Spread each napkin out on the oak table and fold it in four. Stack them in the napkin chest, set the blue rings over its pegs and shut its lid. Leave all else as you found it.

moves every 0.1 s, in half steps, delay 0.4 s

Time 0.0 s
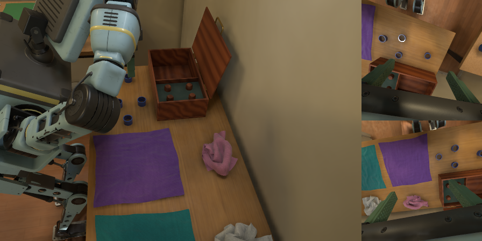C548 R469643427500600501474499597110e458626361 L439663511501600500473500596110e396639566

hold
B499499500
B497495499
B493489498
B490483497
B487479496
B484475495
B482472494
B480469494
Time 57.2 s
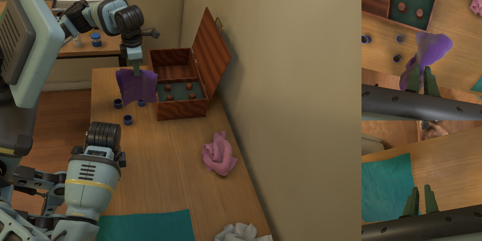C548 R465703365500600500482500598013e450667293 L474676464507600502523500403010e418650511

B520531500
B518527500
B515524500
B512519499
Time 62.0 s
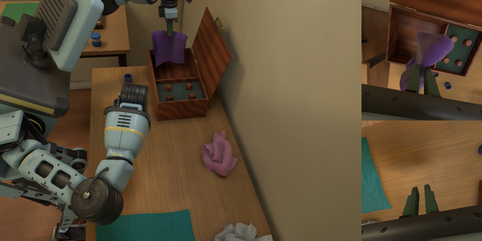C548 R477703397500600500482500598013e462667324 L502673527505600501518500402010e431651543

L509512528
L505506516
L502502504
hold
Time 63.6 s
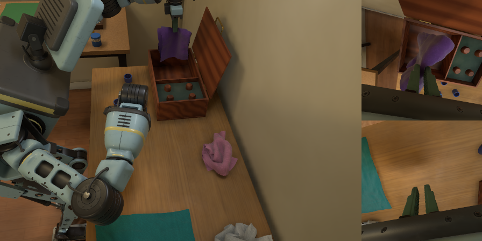C548 R477703397500600500482500598013e462667324 L506678540505600501518500402010e433653543

hold
hold
hold
hold
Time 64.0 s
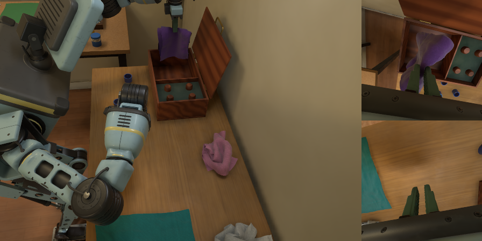C548 R477703397500600500482500598013e462667324 L506678540505600501518500402010e433653543

hold
hold
hold
hold
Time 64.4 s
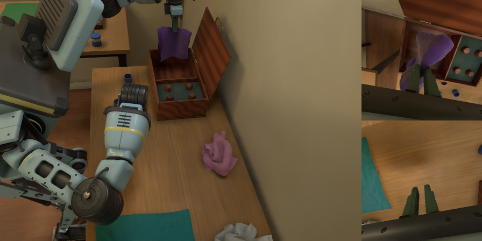C548 R477703397500600500482500598013e462667324 L506678540505600501518500402010e433653543

hold
hold
hold
hold
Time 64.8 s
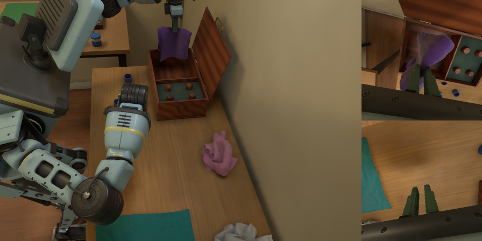C548 R477703397500600500482500598013e462667324 L506678540505600501518500402010e433653543

L498510506
L497520512
L497528518
L495534520
L495538518
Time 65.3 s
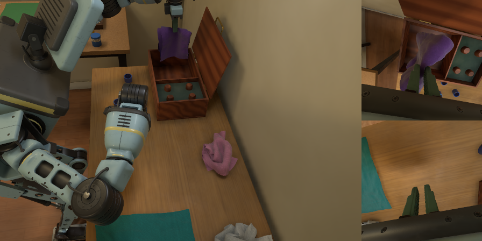C548 R477703397500600500482500598013e462667324 L506678540505600501518500402010e432654544

L495540518e487516521
L497540516e489514518
L497544514e489518518
L498544510
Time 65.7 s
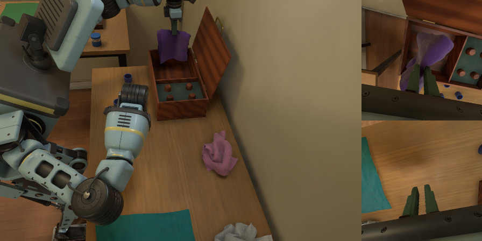C548 R477703397500600500482500598013e462667324 L505686545505600501518500402010e430658548

L498542510
L498544508
L498544506
L500544498
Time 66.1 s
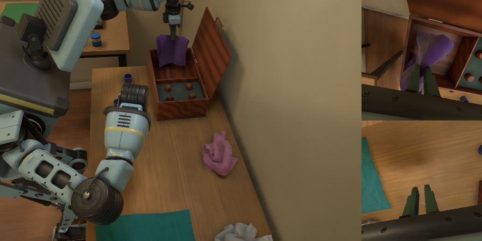C548 R477703397499600500482500598013e462667324 L504696548505600501518500402010e428662552

L502542492
L503540484
L503538478
L505538474498500502500
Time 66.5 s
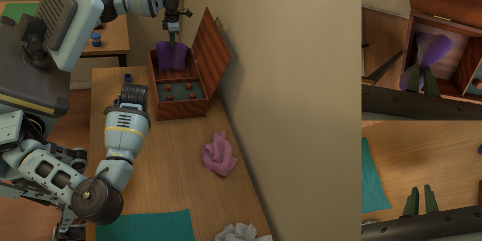C548 R477703397500600500482500598013e462667324 L504704549505600501518500402010e427667555

L505536472
L505534470500500504500e508506490
L505530468500500504500
L506530466500500504500
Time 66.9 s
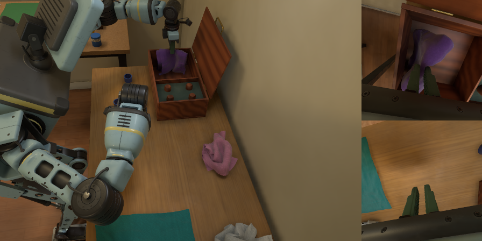C548 R477703397500600500482500598013e462667324 L505713545505600501518500402010e427671555

L505532468500500504500
L507530468
L505530468500500502500
L505532468
